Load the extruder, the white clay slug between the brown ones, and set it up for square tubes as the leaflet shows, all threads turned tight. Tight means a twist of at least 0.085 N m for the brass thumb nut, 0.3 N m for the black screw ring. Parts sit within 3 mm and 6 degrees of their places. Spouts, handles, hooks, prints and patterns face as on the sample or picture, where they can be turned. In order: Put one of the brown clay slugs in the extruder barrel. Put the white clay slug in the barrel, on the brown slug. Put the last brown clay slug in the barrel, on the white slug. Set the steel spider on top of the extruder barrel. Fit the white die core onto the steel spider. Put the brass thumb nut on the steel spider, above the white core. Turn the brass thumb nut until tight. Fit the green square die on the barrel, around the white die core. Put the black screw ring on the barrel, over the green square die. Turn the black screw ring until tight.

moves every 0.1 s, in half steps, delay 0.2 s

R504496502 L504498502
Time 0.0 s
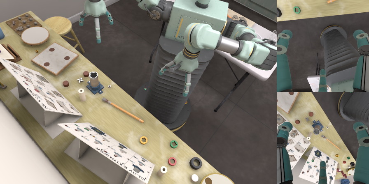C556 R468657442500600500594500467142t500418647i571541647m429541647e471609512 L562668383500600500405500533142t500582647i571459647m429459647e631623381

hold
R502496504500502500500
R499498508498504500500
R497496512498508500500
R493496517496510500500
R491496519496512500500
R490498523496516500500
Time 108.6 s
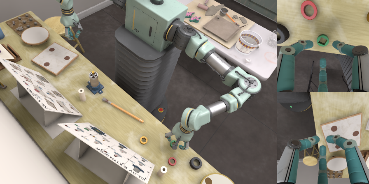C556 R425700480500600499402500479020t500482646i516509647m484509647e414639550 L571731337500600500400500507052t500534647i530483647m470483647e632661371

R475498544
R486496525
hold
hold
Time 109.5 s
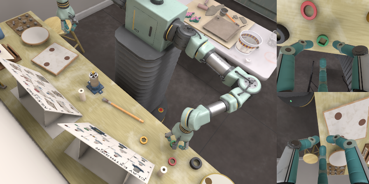C556 R420700489500600500402500479020t500482646i516509647m484509647e417644559 L571731337500600500400500507052t500534647i530483647m470483647e631661371

L504556502
L502558502t500496500i496502500m504502500
L502548502t500495500i495503500m505503500
L500534502t500495500m505503500
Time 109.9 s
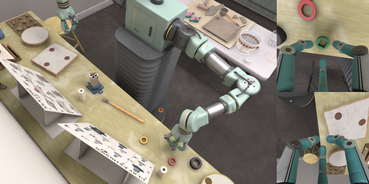C556 R420700489500600500402500479020t500482646i516509647m484509647e417644559 L571738336501600500400501507052t500534647i529483647m470483647e630663370

L500518502t500495500i495503500m505503500
Lt500495500i495503500m505503500
Lt500495500i495503500m505503500
L502498502t500499500i499501500m502501500
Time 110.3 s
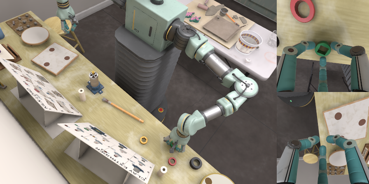C556 R420700489500600500402500479020t500482646i516509647m484509647e417644559 L571744336500600500400500507039t500528647i524486647m476487647e629663369

Lt500496498i494503497m505503497
L502496502t500493497i490506495m510505495
L502478502500502500500t500490496i487507494m512507494
L500456502500506502500t500492497i490506496m510505496
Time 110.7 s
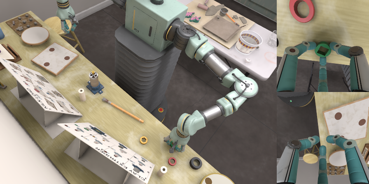C556 R420700489500600500402500479020t500482646i516509647m484509647e417644559 L571744337500600500400500507036t500526647i522487647m478488647e630663369

L492436507500508502500t500494498i492505497m508504497
L481430515500510500500
L464434529500510500500
L447440542500510500500
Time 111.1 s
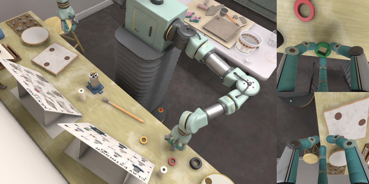C556 R420700489500600500402500479020t500482646i516509647m484509647e417644559 L570736337500600500401500511035t500526646i522487646m478488646e631662370

Re498500496 L428448557500512500500e460482473
Re500492498 L411452570500512500500e443478464
L399458579500512500500
L396464583502510500500
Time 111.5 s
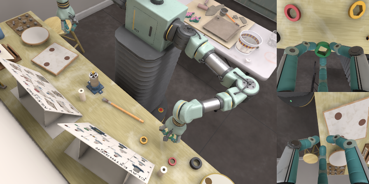C556 R420700489500600500402500479020t500482646i516509647m484509647e417644559 L561727344500600499401500517035t500526646i522487646m478488646e628661368

L394466584500510500500
L394468586500510500500
L394470586500512500500
L394470586502512500500e377476460
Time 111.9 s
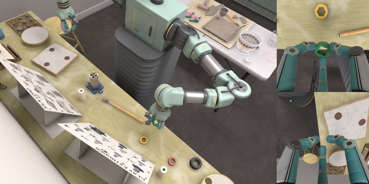C556 R420700489500600500402500479020t500482646i516509647m484509647e417643559 L542721358500600499403500523035t500526646i522487646m478488646e615657360

L394470584502510500500
R502498502 L394468584500510502500
L396470585500510502500
L396470585500512502500
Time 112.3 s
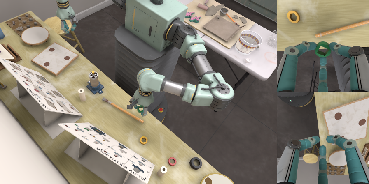C556 R419700489500600500402500479020t500482646i516509647m484509647e417643559 L521716375501600499405501530035t500526646i522487646m478488646e587652352

L396470583502512500500
L394468584502512500500
L396468583500510500500
L396470583500510502500
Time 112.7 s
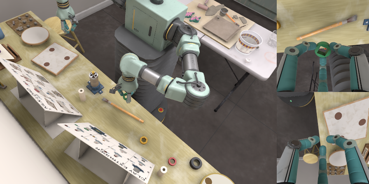C556 R419700489500600500402500479020t500482646i516509647m484509647e417643559 L503711389501600500407501537035t500526646i522487646m478488646e562649353

L396472583500510502500
L396472583500512502500
L395476581500512502500
L399480579500512502500
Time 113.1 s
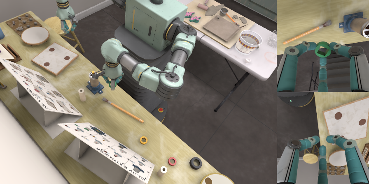C556 R419700489500600500402500479020t500482646i516509647m484509647e417643559 L484706404500600499410501543035t500526646i522487646m478488646e538646360

L409488573502510502500
L422492564500510500500
L441498548500508500500
L460500533500508502500
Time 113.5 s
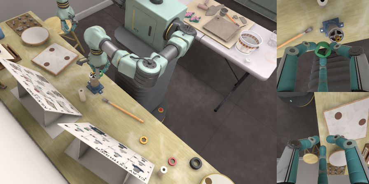C556 R419700489500600500402500479020t500482646i516509647m484509647e417643559 L468704416500600500412501548035t500526646i522487646m478488646e524644369

L481500517
hold
hold
L502498500
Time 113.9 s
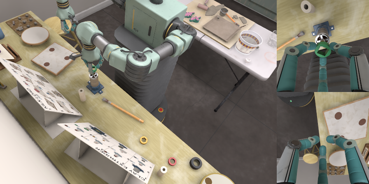C556 R419700489500600500402500479020t500482646i516509647m484509647e417643559 L461704422500600500414500552035t500526646i522487646m478488646e515643376

hold
L502500500
L504516498
L504534496500502500500
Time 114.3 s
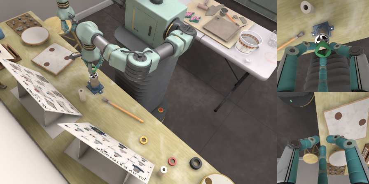C556 R419700489500600500402500479020t500482646i516509647m484509647e417643559 L461704422500600500414500552035t500526646i522487646m478488646e515643376

L504546496
L504546498
L504538500500502500500
L504526502
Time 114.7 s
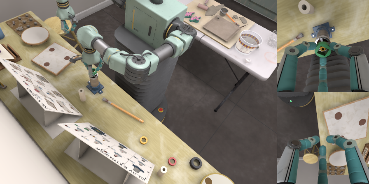C556 R419700489500600500402500479020t500482646i516509647m484509647e417643559 L461710421500600500415500553035t500526646i522487646m478488646e515647375

L504514502
Li493506497m507504498
hold
L502498500
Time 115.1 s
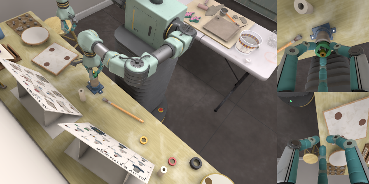C556 R419700489500600500402500479020t500482646i516509647m484509647e417643559 L461715421500600500415500553035t500526646i522487646m478488646e514650375

L502498500
Lt500495498i494504498m505503498
Lt500498499i498501499m502501499
Lt500501500i501500500m499500500
Lt500502500i502499500m498499500
Lt500503500i503499500m497498500
Lt500504500i503498500m497498500
Lt500503500i503498500m496498500
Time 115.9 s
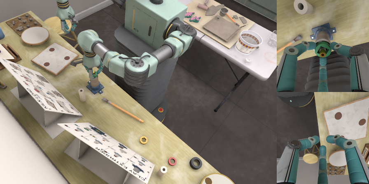C556 R419700489500600500402500479020t500482646i516509647m484509647e417643559 L461715421500600500415500553039t500528646i524487647m476487647e514650375

hold
Lm499499500
hold
hold
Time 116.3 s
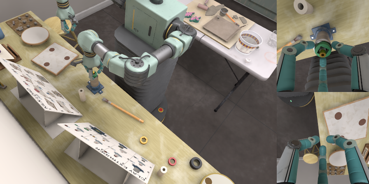C556 R419700489500600500402500479020t500482646i516509647m484509647e417643559 L461715421500600500415500553047t500531646i527485647m473484647e514650375

hold
hold
L506496498
hold
L506498498
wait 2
L502476500
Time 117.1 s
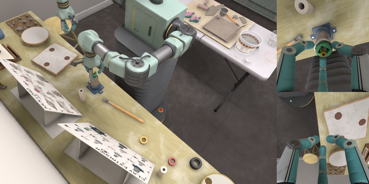C556 R419700489500600500402500479020t500482646i516509647m484509647e417643559 L461715421500600500415500553047t500531646i527485647m473484647e514650375

L504456500
L508440495
L519442489
L540454471
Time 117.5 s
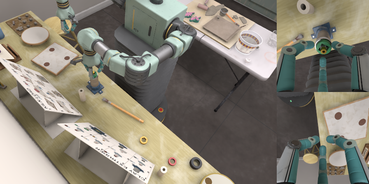C556 R419700489500600500402500479020t500482646i516509647m484509647e417643559 L461711421500600500415500553047t500531646i527485647m473484647e515648375

L563470452
L585488432
L601500421e600506437
L608508416e610514438
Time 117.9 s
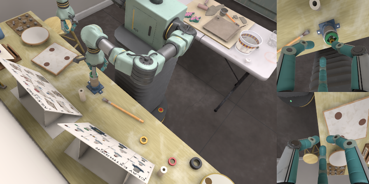C556 R419700489500600500402500479020t500482646i516509647m484509647e417643559 L470704413500600500415500553047t500531646i527485647m473484647e525642368

L608512416
L609514418
L609516418
L608514416
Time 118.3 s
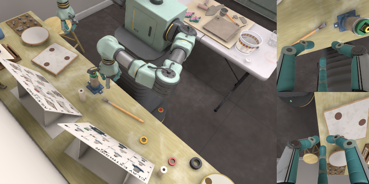C556 R419700489500600500402500479020t500482646i516509647m484509647e417643559 L488706399500600500415500553047t500531646i527485647m473484647e546644358

L608514414
L608514414
L608516416
L608514416
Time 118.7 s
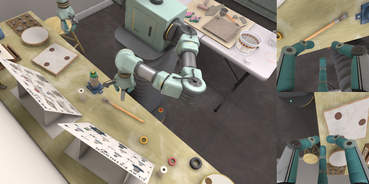C556 R419700489500600500402500479020t500482646i516509647m484509647e417643559 L507709384500600500415500553047t500531646i527485647m473484647e570646352

L608514416
L608514416
L606514416
L606516416
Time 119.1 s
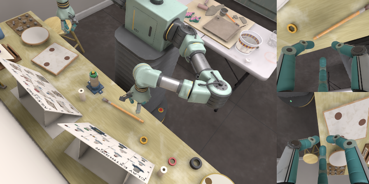C556 R420700489500600500402500479020t500482646i516509647m484509647e417643559 L523711371500600500415500553047t500531646i527485647m473484647e589648353

L606514416498498498500
L608516416498490498500
L607514418498480500500t500504500i503498500m497498500
L607514418500466500500t500510500i508495500m492495500
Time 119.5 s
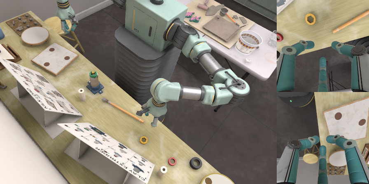C556 R420700489500600500402500479020t500482646i516509647m484509647e417643559 L544715354500600500415500552047t500531646i527485647m473484647e614653360

L607514418500458500500t500509500
L606514416500454498500
L606516416498452498500
L606516416498452498500
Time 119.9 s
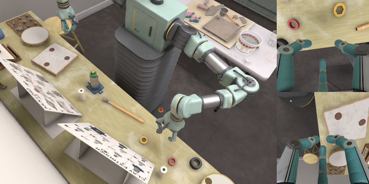C556 R420700489500600500402500479020t500482646i516509647m484509647e417643559 L560717341500600500406500535063t500540647i534481647m466480647e624656366

L607516418498452500500
L605520421500452500500
L601524423500452500500
L587530432498452498500
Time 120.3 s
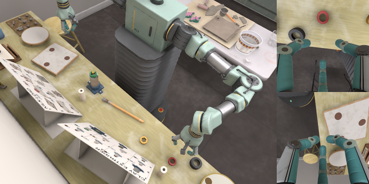C556 R420700489500600500402500479020t500482646i516509647m484509647e417643559 L581721324500600500400500503066t500541647i535480647m465480647e633660372

L572534445498452498500
L550532462498458498500
L532528476498462500500
L515516489498450500500
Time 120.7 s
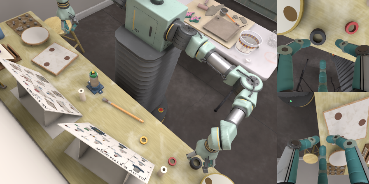C556 R420700489500600500402500479020t500482646i516509647m484509647e417643559 L594727313500600500403500474066t500541647i535480647m465480647e633661372

L506506498498428500500
L500498502498402500500
L500498504500386500500
L500496502500386500500
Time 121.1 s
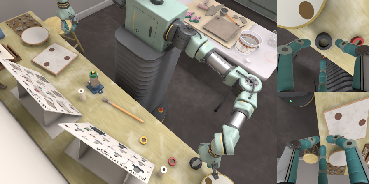C556 R420700489500600500402500479020t500482646i516509647m484509647e417643559 L596730312500600500420500439066t500541647i535480647m465480647e633661372

L500498502500400500500
L500496502500434500500
hold
L500496502500490500500
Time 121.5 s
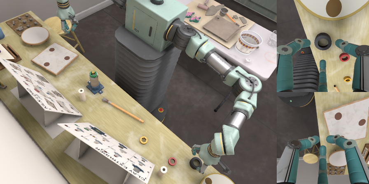C556 R420700489500600500402500479020t500482646i516509647m484509647e417643559 L596730312500600500469500405066t500541647i535480647m465480647e632661371

hold
hold
L498518506
L497538508
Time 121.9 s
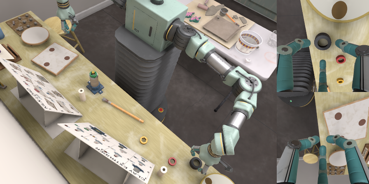C556 R420700489500600500402500479020t500482646i516509647m484509647e417643559 L596730312500600500474500404066t500541647i535480647m465480647e632661371

L497558508
L496560506t500496500i496502500m504502500
L498552504498500500500t500495500m505503500
L500536504t500495500i495503500
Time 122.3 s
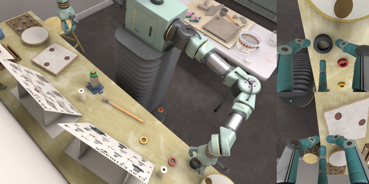C556 R420700489500600500402500479020t500482646i516509647m484509647e417643559 L595738312500600500473500404065t500540647i535480647m465480647e631663371

L502518502t500495500i495503500m505503500
Lt500495500i495503500m505503500
Lt500495500i495503500m505503500
L500498502t500499500i497502499m503502499
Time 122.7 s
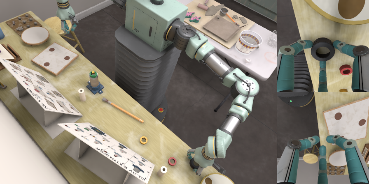C556 R420700489500600500402500479020t500482646i516509647m484509647e417643559 L595743312500600499473500404053t500535647i530483647m470483647e631663370

L500498502t500495498i492505497m508505497
Lt500490497i487508495m513508495
Lt500488496i486508494m515508494
Li486508495
L498496504m514508495
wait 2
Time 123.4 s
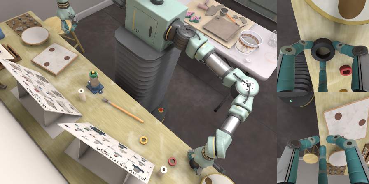C556 R420700489500600500402500479020t500482646i516509647m484509647e417643559 L595743313500600499473500404049t500533646i528484646m472484646e631664370

hold
L500476502500496500500
L498456504500490500500
L489438511500484500500
L477436522500480500500
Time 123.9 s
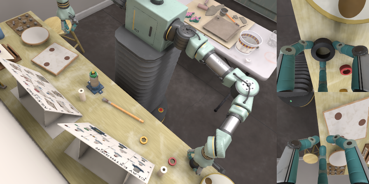C556 R420700489500600500402500479020t500482646i516509647m484509647e417643559 L595742313500600500474500403049t500533646i528484646m472484646e631663371

L456438537500478500500
L437444552500478500500
L420452566500478500500
L409458577500476500500
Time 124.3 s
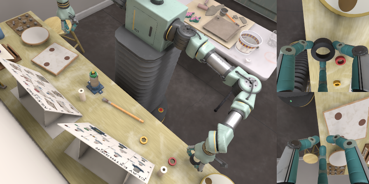C556 R420700489500600500402500479020t500482646i516509647m484509647e417643559 L590731317500600499486499401049t500533646i528484646m472484646e633662372

L402466583500476500500
L398470585500476500500
L396474585502478500500
Re500496498 L398476585502478500500e451488465
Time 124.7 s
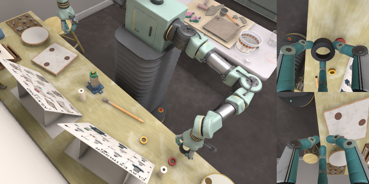C556 R420700489500600500402500479020t500482646i516509647m484509647e417643559 L574725329501600499500499400049t500533646i528484646m472484646e631661370

L398476585502478502500
L398476585500476502500
L398474585500476502500
L398476585500476500500
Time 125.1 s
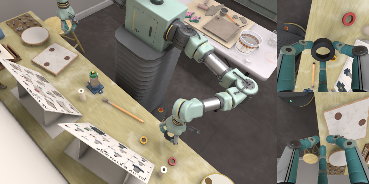C556 R420700489500600500402500479020t500482646i516509647m484509647e417643559 L556721344501600499513499401049t500533646i528484646m472484646e622659364

L398476585502476500500
L398476585502476500500
L398476585502476502500
L398474585500478502500
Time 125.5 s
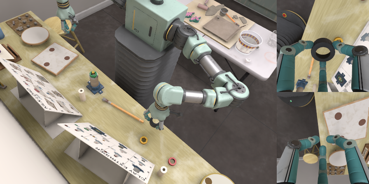C556 R420700489500600500402500479020t500482646i516509647m484509647e417643559 L538717359501600499528499404049t500533646i528484646m472484646e606658357

L400476585500478502500i487507496m513509495e370490475
L400476585500478500500
L400476585500476500500
L398474583500476500500
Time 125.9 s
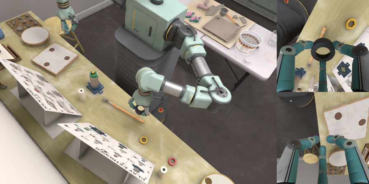C556 R420700489500600500402500479020t500482646i516509647m484509647e417643559 L523714372501600499539499408049t500533646i528484646m472484646e590657352

L398476583500476502500
L400476583500476502500
L400476585500476502500
L400476585500478502500
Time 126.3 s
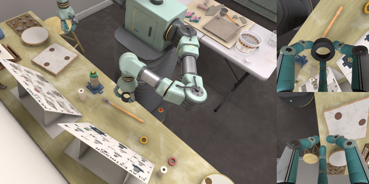C556 R419700489500600500402500479020t500482646i516509647m484509647e417643559 L502709388501600499553499415049t500533646i528484646m472484646e559656353

L400476583500478502500
L400478583502478502500
L402482583502476500500
L403486581500476500500
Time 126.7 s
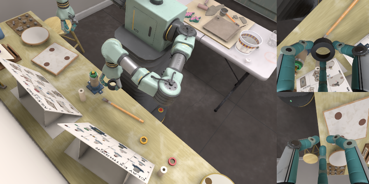C556 R419700489500600500402500479020t500482646i516509647m484509647e417643559 L484705403501600499564499423049t500533646i528484646m472484646e535655361

L415492572500478502500
L426496561500478502500
L447500546500480502500
L464502533500484502500
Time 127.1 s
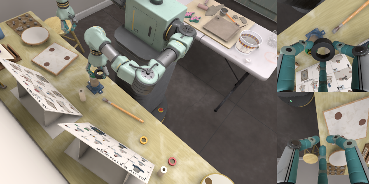C556 R419700489500600500402500479020t500482646i516509647m484509647e417643559 L469704415501600499573499432049t500533646i528484646m472484646e521654369

L481502517500490502500
hold
hold
hold
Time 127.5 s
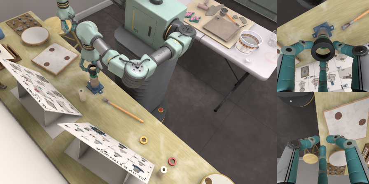C556 R419700489500600500402500479020t500482646i516509647m484509647e417643559 L461704422501600500580499440049t500533646i528484646m472484646e512655376

hold
hold
L506496500
L506496498
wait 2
L504498500
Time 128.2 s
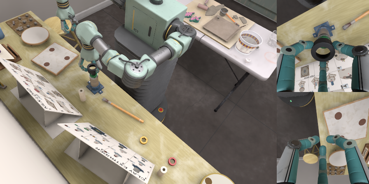C556 R419700489500600500402500479020t500482646i516509647m484509647e417643559 L461704422500600500580499440049t500533646i528484646m472484646e513655376

hold
Li487508495
L504508500
L504524498
L504540496
L504546496
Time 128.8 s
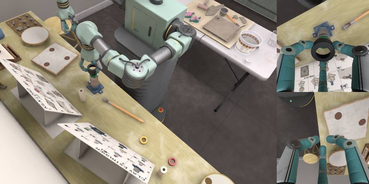C556 R419700489500600500402500479020t500482646i516509647m484509647e417643559 L461705422500600500580499440049t500533646i528484646m472484646e513656376

L504542498
L504532500
L504520502
hold
